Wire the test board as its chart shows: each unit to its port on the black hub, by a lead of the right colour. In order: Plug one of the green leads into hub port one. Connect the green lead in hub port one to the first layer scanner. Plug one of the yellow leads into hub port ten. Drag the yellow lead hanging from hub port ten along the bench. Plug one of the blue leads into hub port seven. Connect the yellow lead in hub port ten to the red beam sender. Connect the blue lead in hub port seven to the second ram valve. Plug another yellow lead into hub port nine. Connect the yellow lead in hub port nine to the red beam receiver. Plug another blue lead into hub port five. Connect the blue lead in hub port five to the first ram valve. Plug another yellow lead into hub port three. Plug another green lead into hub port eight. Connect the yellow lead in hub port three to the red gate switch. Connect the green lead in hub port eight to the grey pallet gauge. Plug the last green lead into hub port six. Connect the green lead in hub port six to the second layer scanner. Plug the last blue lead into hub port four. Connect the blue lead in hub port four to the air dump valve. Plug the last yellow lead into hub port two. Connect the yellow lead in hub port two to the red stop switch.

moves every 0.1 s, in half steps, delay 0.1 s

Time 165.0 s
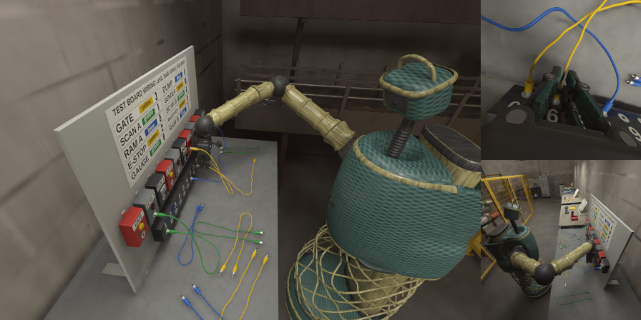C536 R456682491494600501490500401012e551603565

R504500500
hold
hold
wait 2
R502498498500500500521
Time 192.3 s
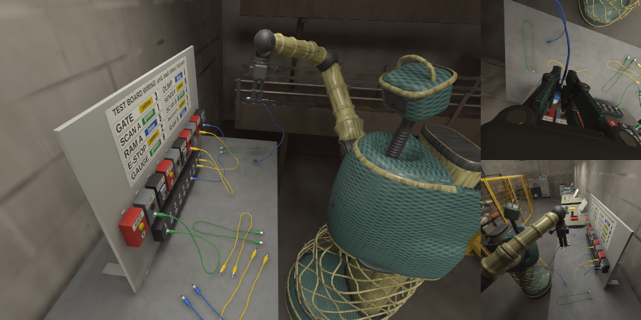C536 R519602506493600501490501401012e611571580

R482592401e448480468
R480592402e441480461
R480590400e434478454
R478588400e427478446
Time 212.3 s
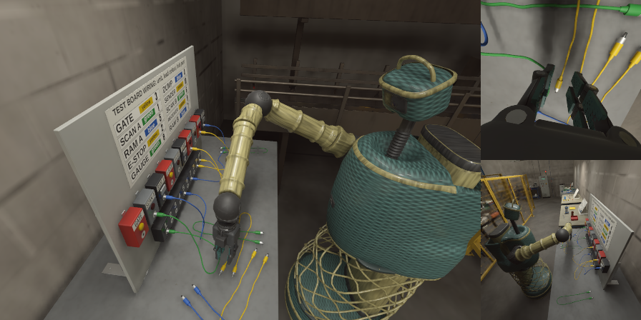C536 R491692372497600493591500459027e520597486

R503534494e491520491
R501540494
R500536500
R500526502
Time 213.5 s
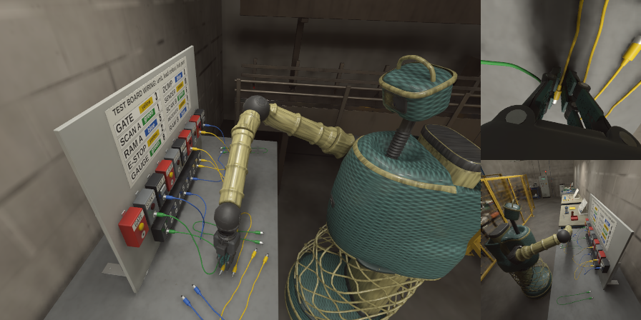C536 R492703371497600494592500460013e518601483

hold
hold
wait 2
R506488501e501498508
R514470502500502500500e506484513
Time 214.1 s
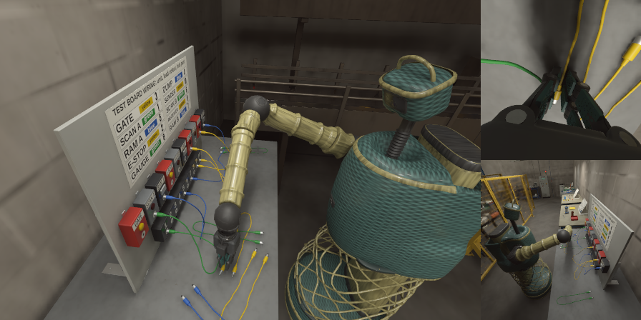C536 R492702371497600494592500460012e518601484

R531446508500508500500e516462518
R548430514500516500500e527442523
R551418522500534500500e537428526
R546414529500552498500e548418526
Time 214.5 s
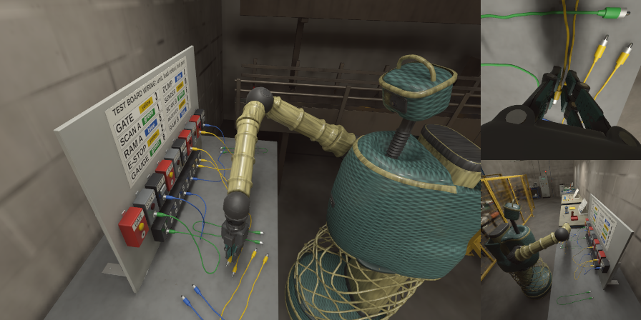C536 R501688374495600494585501447012e524589489

R535414538502560498500e552418528
R519414544502564498500e552422532
R500416550502566498500e553430536
R483424556502564498500e551442536
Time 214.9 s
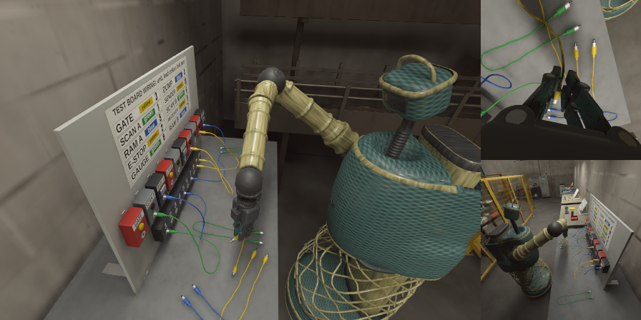C536 R506669384494600496551500414012e535572496

R461438561500564500500e545454535
R443454563500564500500e534466530
R427476563502560500500e519482522
R417500562502552500500e506498513
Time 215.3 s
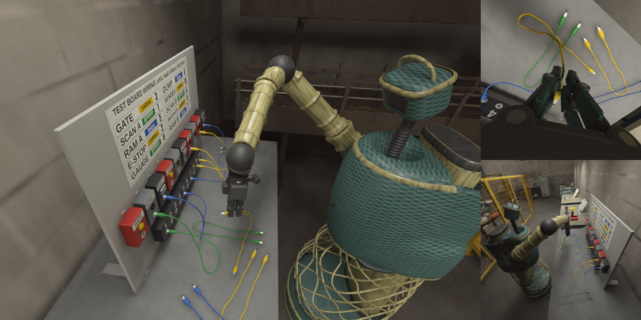C536 R494659397493600499505500400012e542565503

R408524557502532502500e488518514
R406542552500514502500e473536511
R407558544e464548506
R412570537e460554503
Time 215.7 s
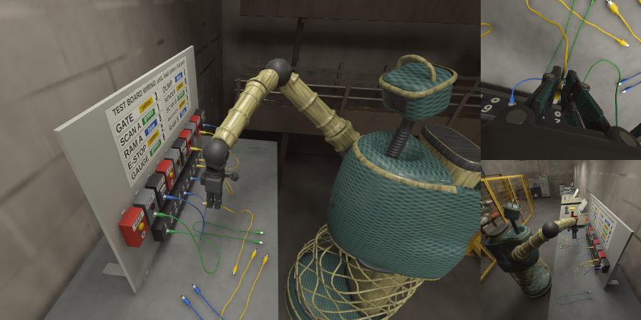C536 R473667409494600500489500401012e537572506

R421572528e459554495
R434566518e465548492
R451550512e473538491
R468532506e483524492
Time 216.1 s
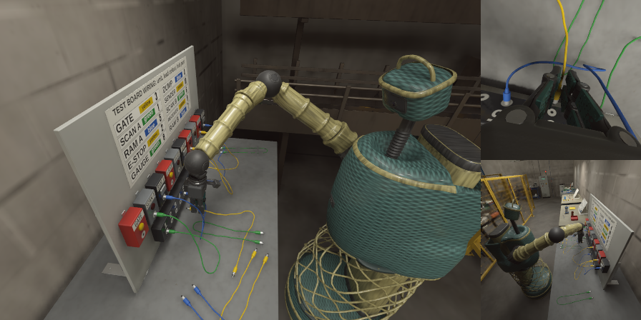C536 R458681414494600501489500401012e529583505

R486514502e491512495
R496504498
hold
hold
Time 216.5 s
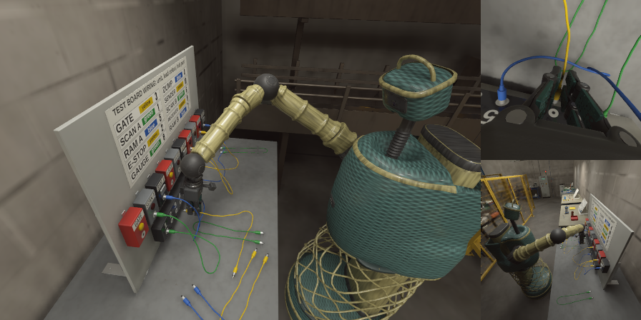C536 R456683414493600501490500401012e528585504

hold
hold
hold
hold
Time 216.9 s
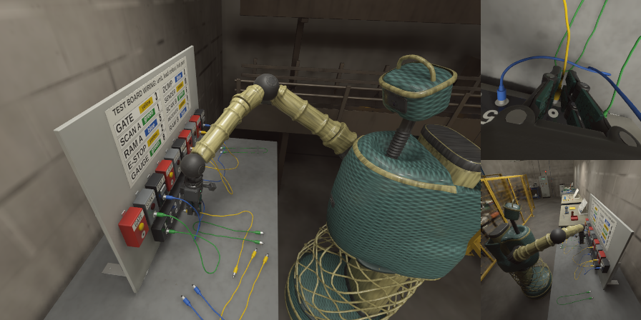C536 R456683414493600501490500401012e528585504

hold
R487496495
R475494491
R475498493
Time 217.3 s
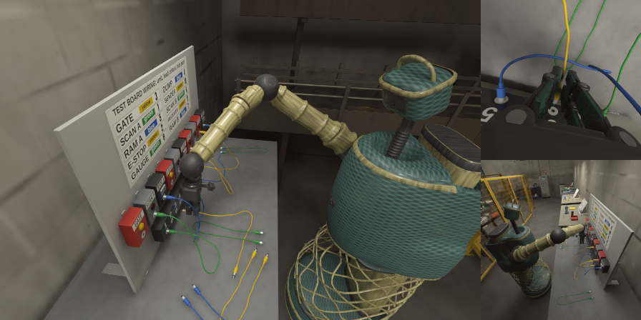C536 R453682413493600500490500401012e527585502

R482500498
R482498502
R482498502
R480500502
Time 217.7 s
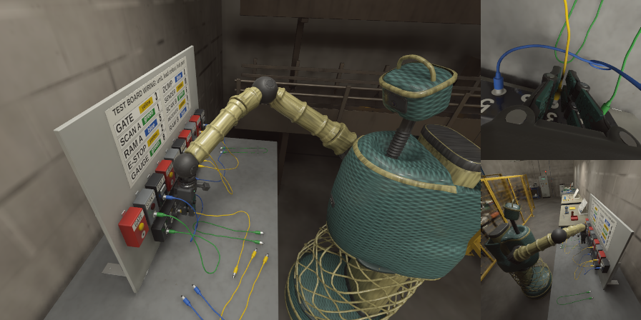C536 R450682413493600501489500401012e526587501

R478500503
R480500502e494510501
hold
hold
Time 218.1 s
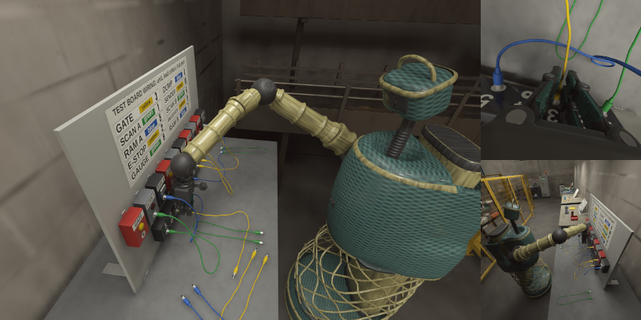C536 R448682414494600501490500401012e525589500

hold
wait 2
R496500500
R502500500
R504500500
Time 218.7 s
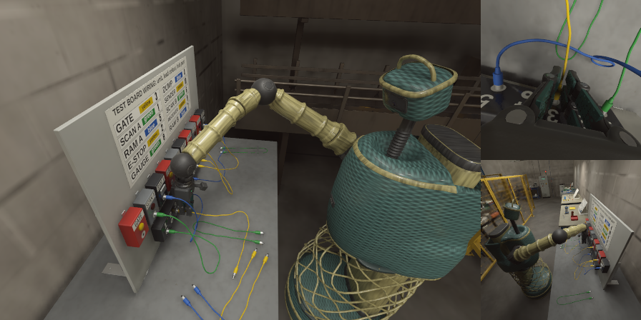C536 R448682414493600500490500401012e526588501

hold
hold
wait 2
R502498500500500500521
hold
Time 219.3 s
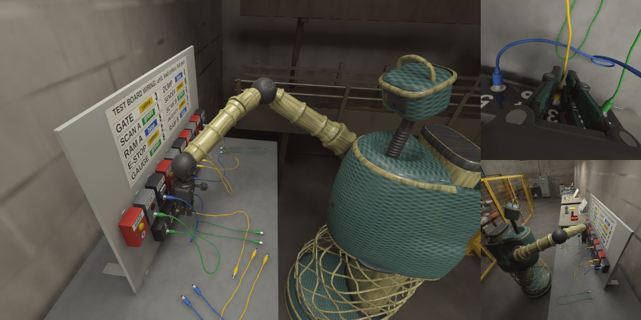C536 R448682414493600500490500401013e526588501

hold
hold
hold
hold
R508484497
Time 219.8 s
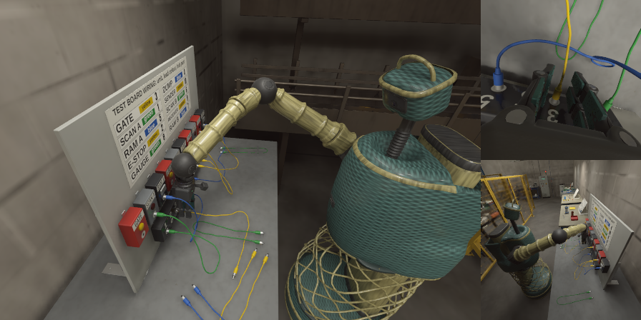C536 R449682414493600500490500401033e526588501

R516462496500498500500
R528434497500488500500e522468513
R538418495500476500500e525468525
R544424495500454500500e522476532
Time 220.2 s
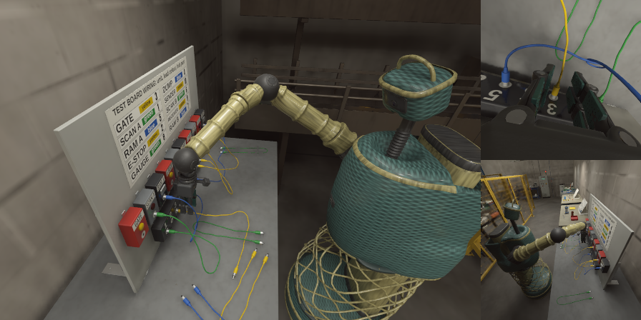C536 R453672413492600500496500400033e530581504

R546438494502434498500e514492537
R545456493502424498500e507504537
R543468493500420498500e503512538
R547478492500420498500e500516536
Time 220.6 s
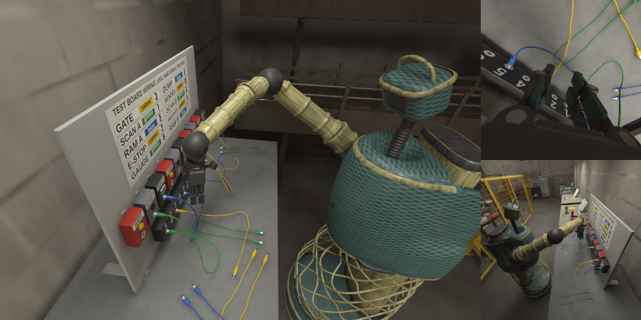C536 R463659412493600497545501411033e533581512

R549486492500422498500e498520534
R551494492500422498500e496524531
R552502494500422498500e495526529
R552512494500424498500e491530525
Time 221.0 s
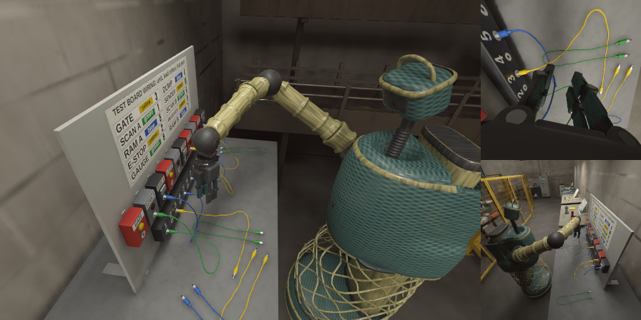C536 R474657410496600494588500453033e532585519

R550516494500424498500e488534522
R547522492500422498500e488534518
R545526493500422500500e486536514
R544528495500422500500e486538514
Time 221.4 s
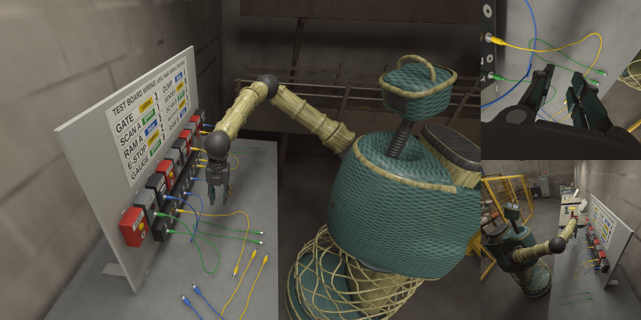C536 R485661409501600494599500511033e530593524

R544530495500422498500e485540510
R544532495500422498500e485538506
R542532495500422500500e484538504
R541534493500422500500e482542502
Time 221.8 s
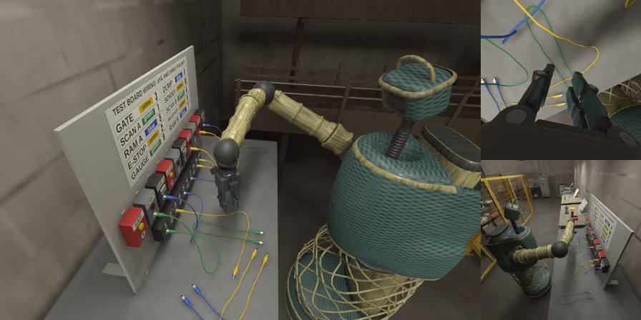C536 R495668408504600495575500566033e526601525

R539538493500424498500e484538500
R546544494500424498500e483540496
R556552493500428500500e484542498
R564564492500450500500e485536496
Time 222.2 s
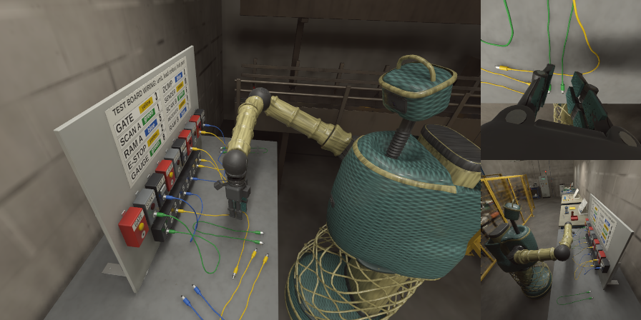C536 R505677407506600499526500597033e523610525

R564570492500474500500e487532495
R546560494
R524542497500498498500
R510520499
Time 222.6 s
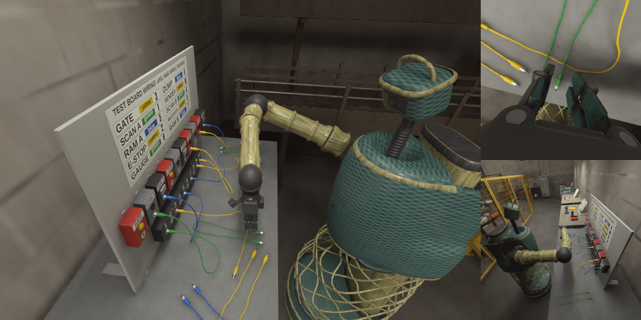C536 R516691405506600500507500600033e520616524

R502506500
hold
hold
R510502499500502502490
R524504499500502504500
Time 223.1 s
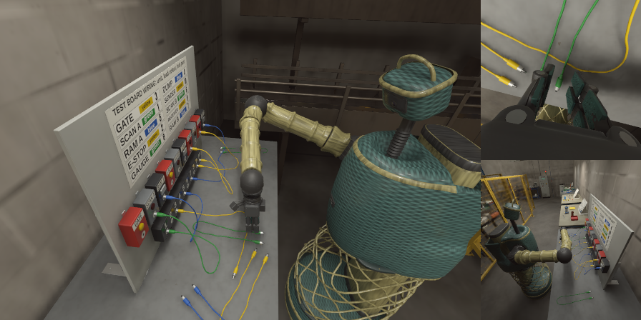C536 R517692405506600500508500600033e520616524

R538508499499500508500e502496502
R544514499499500510500e502494496
R540524499501500508500e497498492
R528532499e495506491
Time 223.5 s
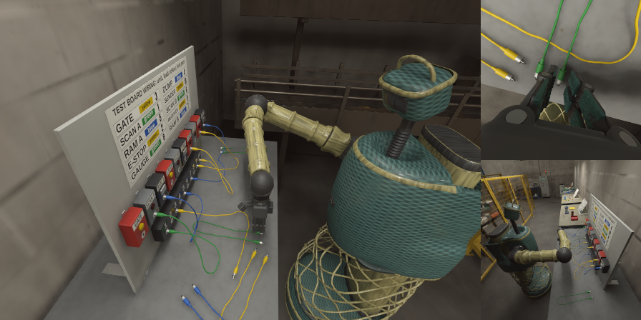C536 R525695405500600500508500600023e520614523

R514532498e493514495
R504528502e496514497
R502522500e496514498
R502516498
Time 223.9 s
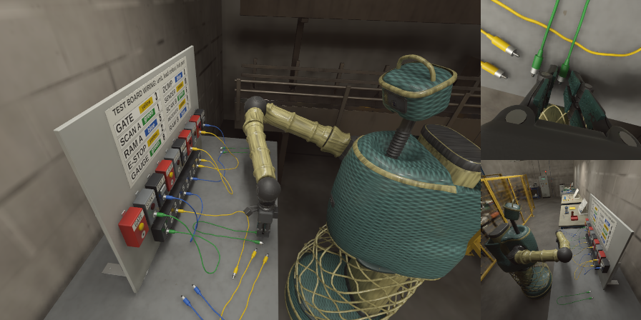C536 R528702405499600500508500600023e519617522

R500508500
R500504500500502500490
R500504500500502500490
R500504500500500500490
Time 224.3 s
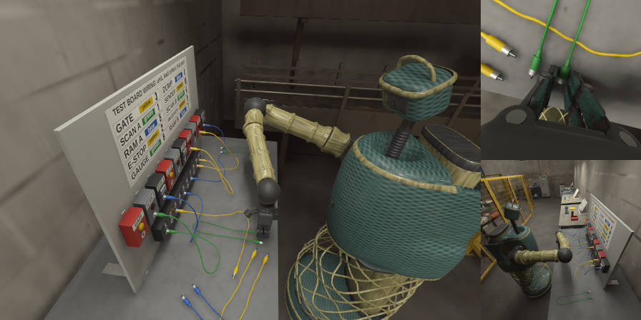C536 R528703405499600500509500600014e519618522

R500504500500500500493
R500504500500500500493
R500504500500500500494
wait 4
R509496507
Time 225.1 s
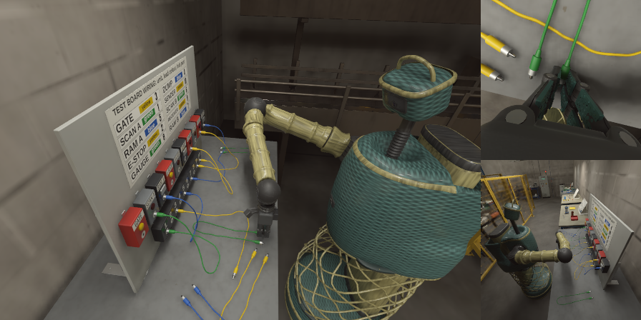C536 R528703405499600500509500600012e519618522

R520492516
R525496521
R522506519500500500514e504506518
R514508512
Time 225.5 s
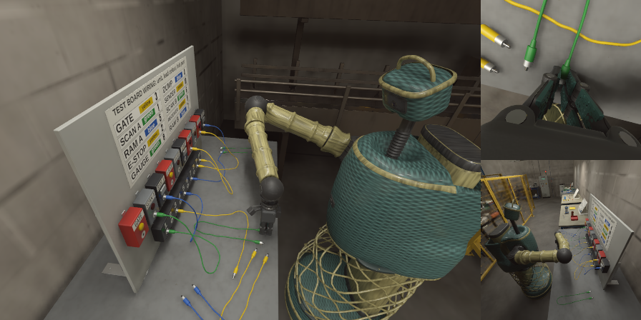C536 R532703409499600500509500600013e521617525

hold
hold
hold
hold
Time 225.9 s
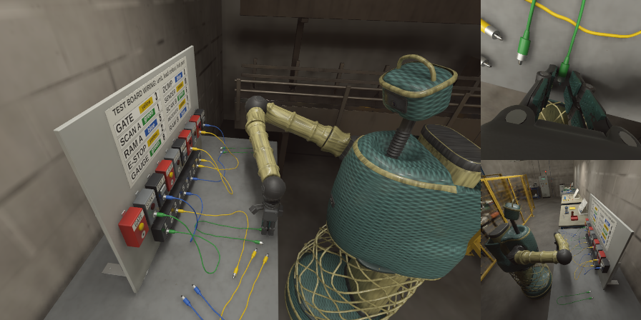C536 R533703410499600500509500600026e521617526

hold
R502488500500500500508
R502470498
R505448493500500496500e508476501
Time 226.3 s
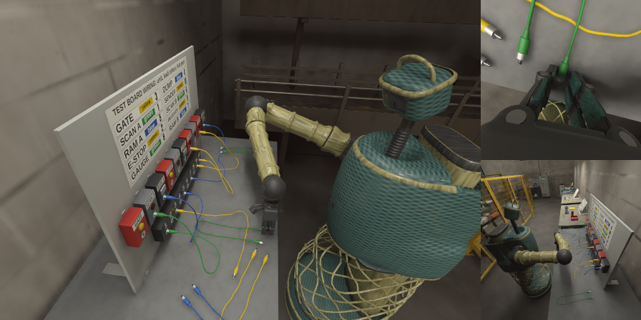C536 R533701410499600500509500600033e522615526

R507432489501500494533e508474499
R493432489501500494500e508474497
R473444491499500492500e506484503
R453468496e503500506
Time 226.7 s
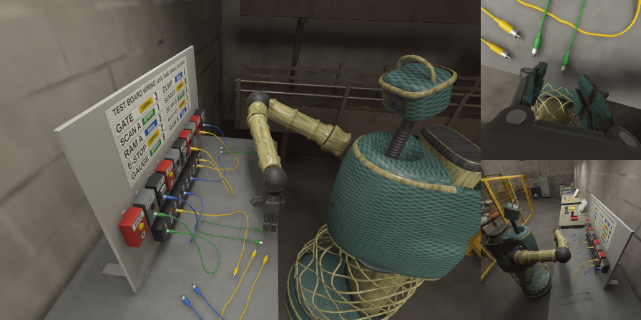C536 R533687408503600500509500600067e523610526

R442494501500500496500e498512504
R454514502500500496500e494520503
R474522501e494518501
R490516501
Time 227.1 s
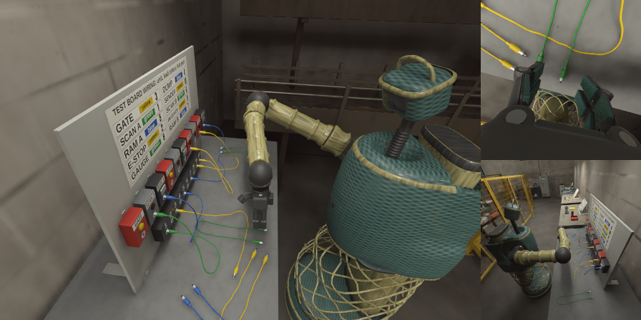C536 R522687408507600499509500600067e522613527

hold
hold
R498512504500500500466
R497526510500500500460
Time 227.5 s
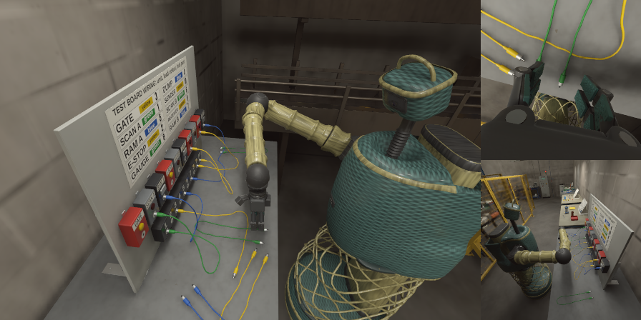C536 R522688408507600499509500600067e522614527

R497542510500500500462e497522506
R497552508e493532505
R498548504e492530501
R500534502
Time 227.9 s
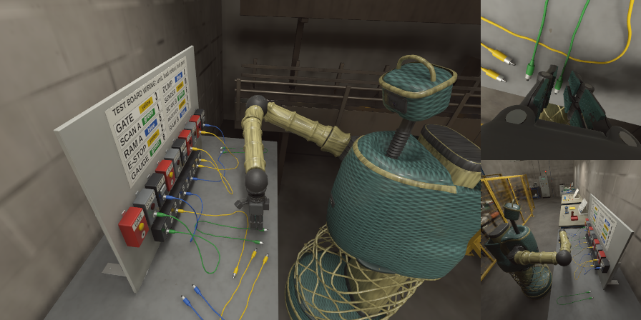C536 R521698410507600499509500600023e521620528

R502524500
R500518500
R500510500
hold
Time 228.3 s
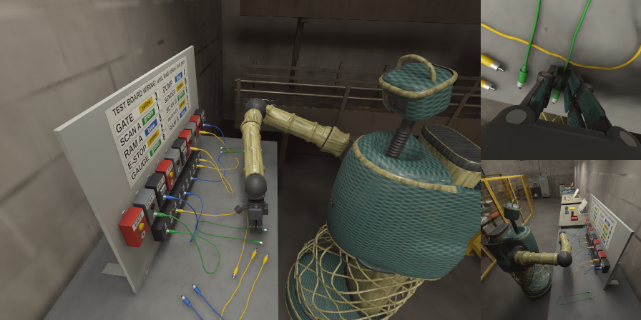C536 R521703410507600499509500600023e521621528

hold
R500504500500498500490
R500504500500498500490
R500504500500500500490
